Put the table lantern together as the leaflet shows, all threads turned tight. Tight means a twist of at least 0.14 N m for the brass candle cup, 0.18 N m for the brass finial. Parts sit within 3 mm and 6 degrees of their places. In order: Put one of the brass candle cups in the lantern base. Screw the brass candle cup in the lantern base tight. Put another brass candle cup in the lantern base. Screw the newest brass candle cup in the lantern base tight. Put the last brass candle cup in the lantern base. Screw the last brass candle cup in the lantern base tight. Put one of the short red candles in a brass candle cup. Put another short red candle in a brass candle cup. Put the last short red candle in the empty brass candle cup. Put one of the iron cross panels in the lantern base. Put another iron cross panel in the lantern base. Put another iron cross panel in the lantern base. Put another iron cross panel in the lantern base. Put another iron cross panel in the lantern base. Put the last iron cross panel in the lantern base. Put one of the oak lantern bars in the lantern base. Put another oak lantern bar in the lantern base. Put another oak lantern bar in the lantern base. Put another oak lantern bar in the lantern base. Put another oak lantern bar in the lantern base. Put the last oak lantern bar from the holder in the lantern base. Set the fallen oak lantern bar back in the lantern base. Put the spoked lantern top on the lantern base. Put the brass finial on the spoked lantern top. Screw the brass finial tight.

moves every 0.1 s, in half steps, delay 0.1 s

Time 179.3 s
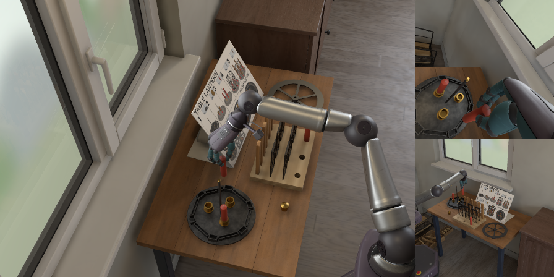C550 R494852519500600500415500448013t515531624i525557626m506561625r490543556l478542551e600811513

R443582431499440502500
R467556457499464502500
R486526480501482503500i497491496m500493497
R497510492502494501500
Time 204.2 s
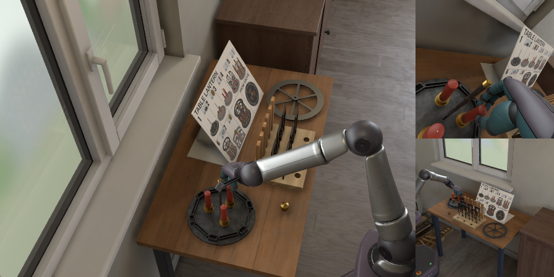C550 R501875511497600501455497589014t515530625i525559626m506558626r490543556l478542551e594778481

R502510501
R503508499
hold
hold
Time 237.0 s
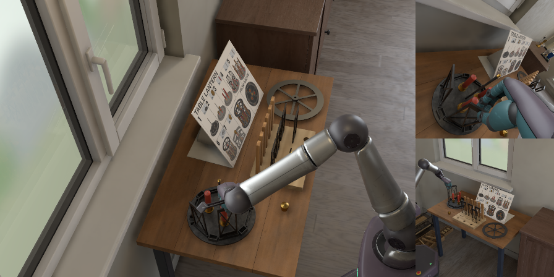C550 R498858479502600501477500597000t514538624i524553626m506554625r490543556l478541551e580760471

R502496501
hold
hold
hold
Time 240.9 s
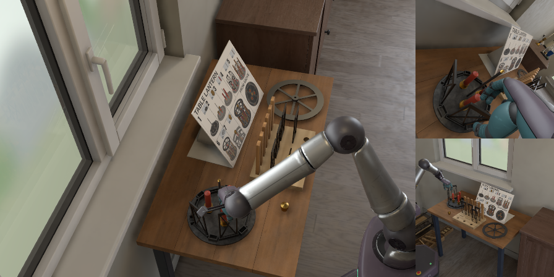C550 R498862478502600501479500598044t515517624i524576625m506576625r490540563l479539558e578762471

R502494501r500500502
R502484501r500500502e507498505
R500466500r500500502l500501501e514492503
R499446502499504502500e520486497
R488442504499518502500e501496492
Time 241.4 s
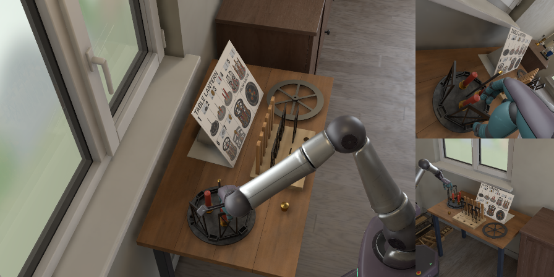C550 R498860478502600501479500598044t515517624i524576625m506576625r490540566l479539559e579761471

R469456509499544502500e463522490
R445476515499568502500e420554491
R428490520499588502500e390584486
R426498521500594500500e380604478
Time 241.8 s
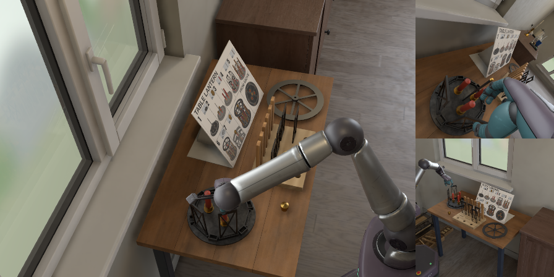C550 R493852480501600500500500600044t515517624i524576625m506576625r490540566l479539560e574764469

R433502519500588500500e387612472
R440506518502580501500e398618465
R449510515501568503500
R463522512501552503500
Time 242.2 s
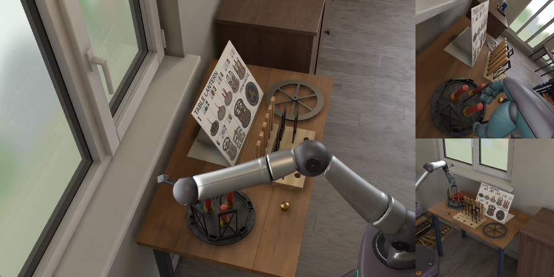C550 R481852483501600499552500586044t515517624i524576625m506576625r490540566l479539560e555782465

R477526509501534503500
hold
R499506504
hold
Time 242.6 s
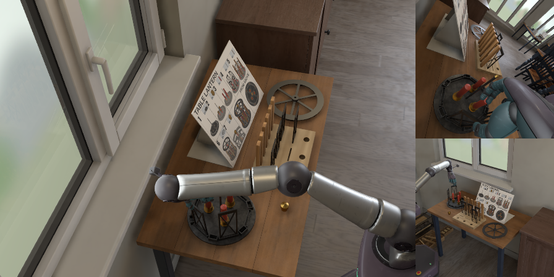C550 R475856485500600500572500570044t515517624i524576625m506576625r490540566l479539560e545796461

hold
R499514502t500505500i500495500m500496500
R499526502
R499532502t500505500i500495500m500496500
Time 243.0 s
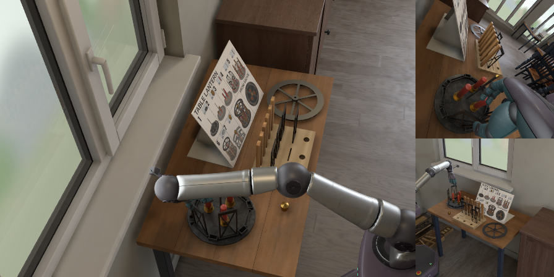C550 R475857485500600500572500570039t515519624i524574625m506574625r490540566l479539560e545797461

R502526501t500504500i500495500m500496500
R504516501t500504500i500495500m500496500
Rt500504500i500495500m500496500
Rt500504500i500495500m500496500
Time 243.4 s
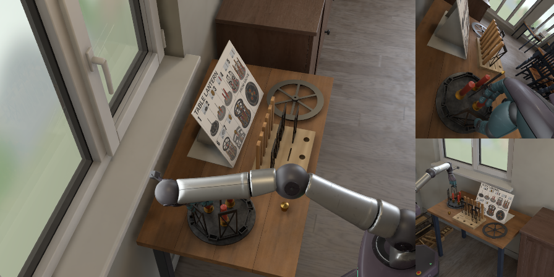C550 R475862485500600500572500570029t515524624i524567625m506569625r490540566l479539560e545799461

Rt500504500i500495500m500496500
Rt500504500i500495500m500496500
Rt500505500i500495500m500496500
Rt500504500i500495500m500496500
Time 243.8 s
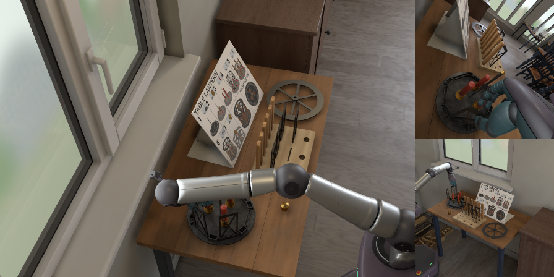C550 R475862485500600500572500570018t515529624i524561625m506564625r490540566l479539560e545799461

Rt500505500i500495500m500496500
Rt500505500i500495500m500496500
Rt499505500i500494500m500496500
Rt499505500i500495500m500496501
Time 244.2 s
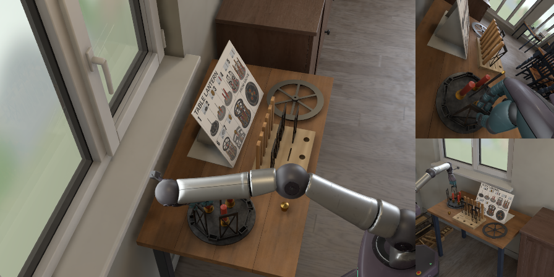C550 R475862485500600500572500570007t516535625i524555626m506559625r490540566l479539560e545799461

Rt500501500i500498500m500496501
Rt500500499i499499499m500495500
R503500499t500504499i499496499m500499499
Rt500509498i499495499m500498499r500500499l500500499
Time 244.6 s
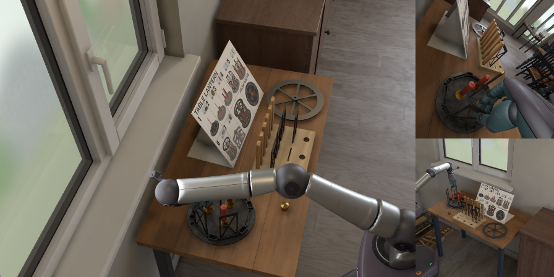C550 R475862485500600500572500570003t515535625i524553626m506554626r490540566l479539560e545799461

Rt501511497i499494498m500498498r500500497l500500497
hold
Rt500509497r500500497l501500497
Rt500508498i498493498r500500497
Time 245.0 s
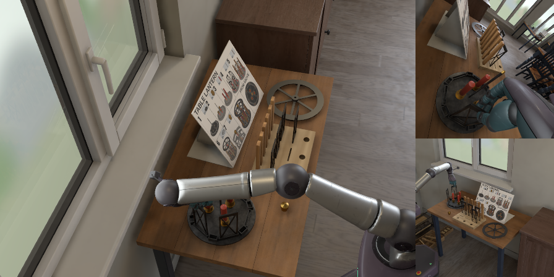C550 R475862485500600500572500570001t515538624i525553626m506554625r490540563l479539557e545799461

Rt500506498i498495498m500498499r500500498
Rt500502500i499498500m500499500r500500501l500500501
Rt500499500i500501500m500501500
Rt500497500i501505501m500504500
Rt500495500i500505500m500506500
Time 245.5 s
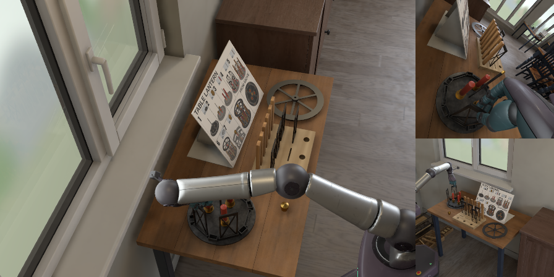C550 R475862485500600500572500570003t515536625i525554627m506554625r490540563l479539557e545799461

Rt500496499i500508499r500500502l500500501
Rt500499500i499505499l500500502
Ri499503499r500500502
Rt500501500i499500500
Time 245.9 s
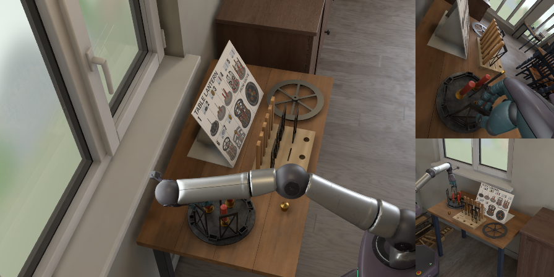C550 R475862485500600500572500570013t515532624i524561626m506560625r490540564l479539558e545799461

Rl500500501
Ri500499500r500500501
R502496501
R502494501
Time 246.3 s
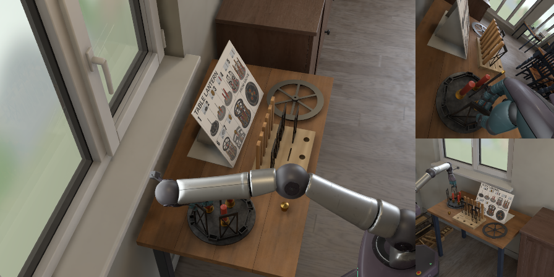C550 R475862485500600500572500570013t515533624i523561626m506560625r490540566l478539559e545799461

R502492501
R504492501
R504490501
R504488501
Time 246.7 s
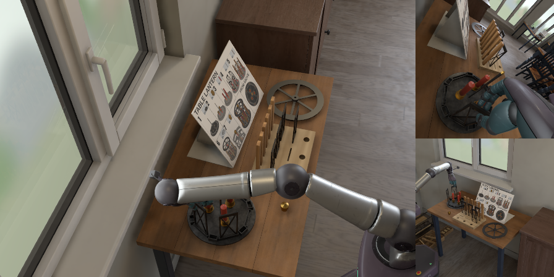C550 R475861485500600500572500570012t515533624i524561626m506560625r490540566l478539559e545798461

R502484501
R502480501
R503476499
R504474500
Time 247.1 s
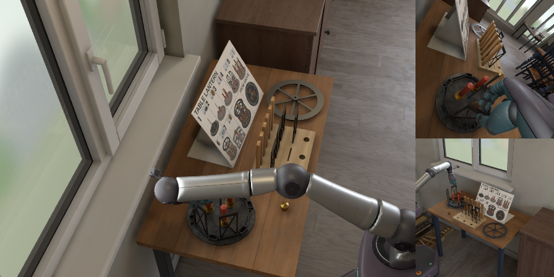C550 R475859485500600500572500570012t515533624i524561626m506560625r490540566l478539559e545798461

hold
R504490501
hold
hold
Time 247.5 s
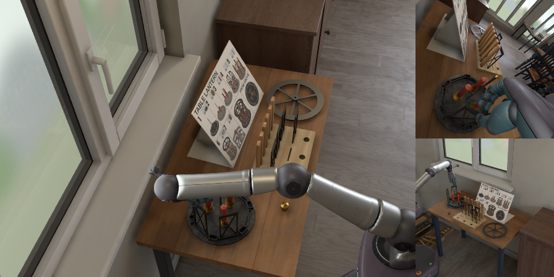C550 R475856485500600500572500570012t515533624i524561626m506560625r490540566l478539559e545797460

R508484507500496500500t500496500i500504500m500504500
R515468516500492500500
R534438539500478500500e547430535
R558418563500464500500e578396553
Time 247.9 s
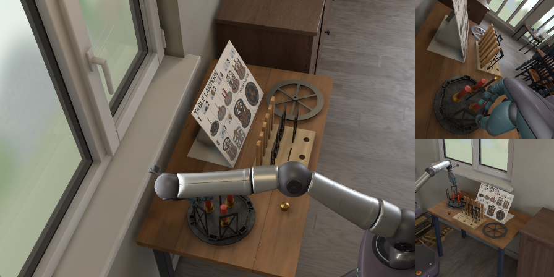C550 R475853486500600500570500571018t515530624i524563626m506563625r490540566l478539559e546794461

R582424589500448500500
R599448606500438500500
R609476614500432500500
R612490617500430500500e648408550
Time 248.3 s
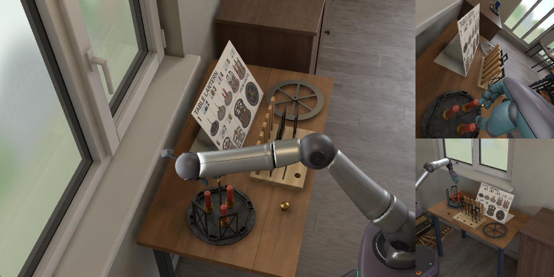C550 R487842499500600500548500588020t515529624i524564626m506564625r490540566l478539559e564774471

R612498615500430500500e647426541
R612500617500430500500e642440531
R610500617500430500500e636450520
R610500617500430500500e628462517
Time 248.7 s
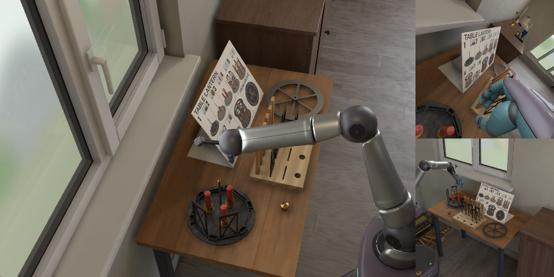C550 R506841520500600500508500600020t515529624i524564626m506564625r490540566l478539559e590759479

R610500617500430500500e623478519
R610498617500430500500e622494529
R609498618502430501500e625516548
R609498618501428503500e634542570
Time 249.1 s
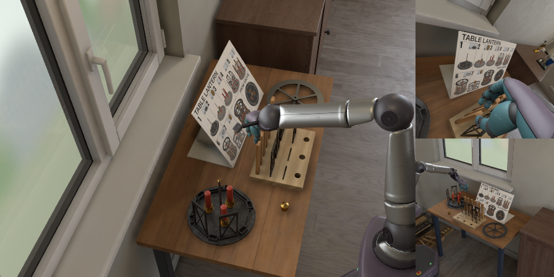C550 R525841541501600499465501594020t515529624i524564626m506564625r490540566l478539559e612754482

R610500621501428503500e644574589
R612500622501430503500e646606600
R613512620502430501500e634636602
R610530617502430501500
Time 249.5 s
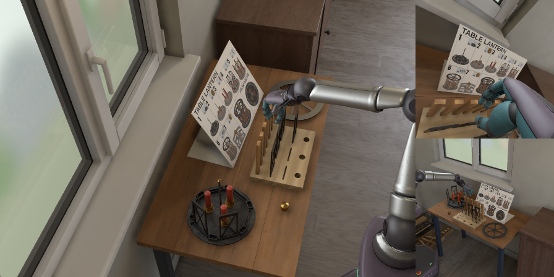C550 R544841561500600499429501571020t515529624i524564626m506564625r490540566l478539559e636765497

R600562604502436501500
R584586588500446500500
R557584558500462500500
R533562532500476500500
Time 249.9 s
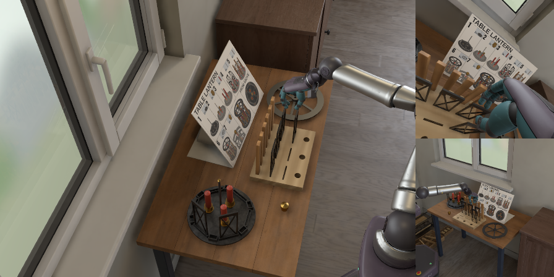C550 R561850581500600499408500539020t515529624i524564626m506564625r490540566l478539559e651791512

R515532512
hold
hold
hold
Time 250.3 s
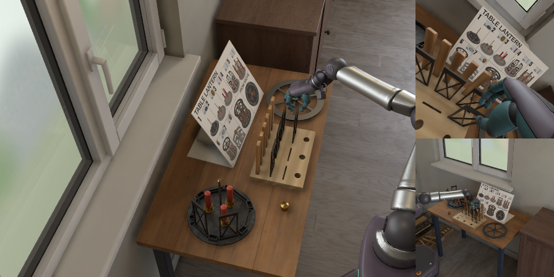C550 R566858585500600499404500529020t515529624i524564626m506564625r490540566l478539559e652800515

hold
hold
R499498497
R498498495
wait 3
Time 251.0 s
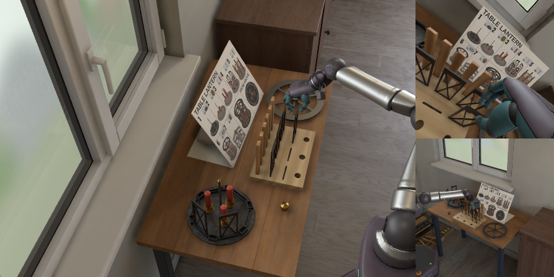C550 R565858585500600499404500529020t515529624i524564626m506564625r490540566l478539559e652800515

R503508499502500501500t500506500i500494500m500495500
R503516499
R503524497t500506500i500494500m500495500
R503522499t500505500i500494500m500495500e505516504
R501516498t500505500i500494500m500495500e503514503
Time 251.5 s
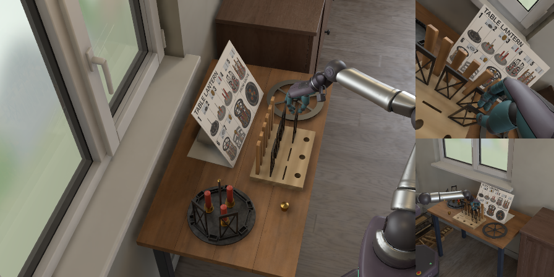C550 R566860585500600500404500529009t515535624i524559626m506559625r490540566l478539559e652800515

R501508498t500505500i500493499m500495500e500510504
Rt500500499i500498499m500495500
Rt500504499i499497499m500499500
Rt501511496i499495498m499498498r500501498l501500499
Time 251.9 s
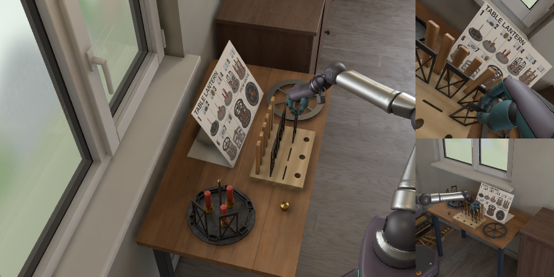C550 R566863585500600500404500529002t515537625i524554626m507554626r490540566l478539559e653802516

R501498498t502516495i498493498m499496497r500500497l501500497
R501494498t502516494i498492497m499494496r500500497
R501484498m500494497r500500497l501500497
R501460498r500500497
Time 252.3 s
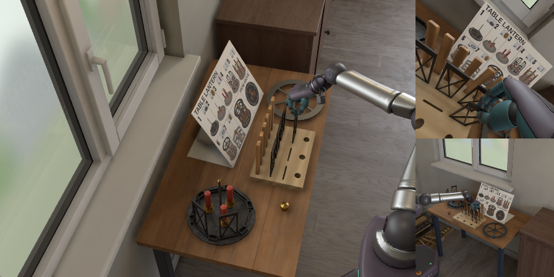C550 R566863585500600500404500529000t515539624i524554626m506554625r490540563l479539557e653802516

R501434498r500500497l500500498
R499408497
R499392497r500500497l500500498e487460489
R498384495e483458487
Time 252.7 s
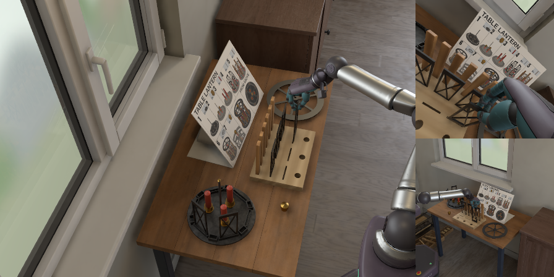C550 R566854585500600500404500529000t515539624i524554626m507554625r490540560l479539555e652798514

R493382489r500501498l500501498e482458487
R480382469
R462382447
R440382422r499501499l500501499
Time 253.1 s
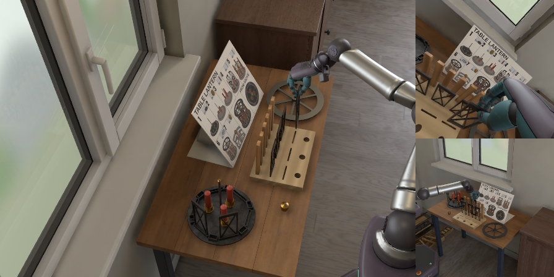C550 R564833583500600500404500529000t515539624i524554626m507554625r491541558l479540552e649790512

R425386403
R413396392e465434463
R410410389r500501499l500501499e464442465
R406436392500498500500
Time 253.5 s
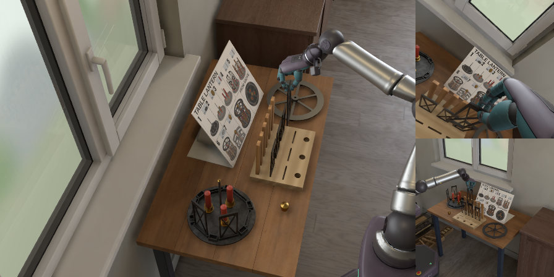C550 R552814568500600500404500529000t515539624i524554626m507554625r490541557l478541552e645777505

R404462393
R400482398
R396492401
R394496406e438478487
